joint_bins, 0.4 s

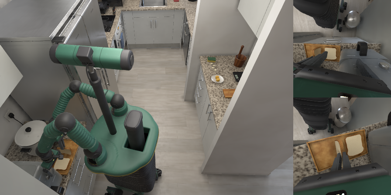R joints 1 65 45 90 -40 36 45, 468 122 1007, -5 30 -95, -16 94 30, 8. L joints 44 2 20 141 5 29 -28, 337 305 1152, 14 0 -99, 0 100 0, 110. Torso joints 832. Base. Camera -437 588 2352, 22 -63 -74, -96 -27 -5

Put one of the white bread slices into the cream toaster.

138 124 126 136 124 128 125 21 128 128 128 128 128 128 128 255 128 128 128 128
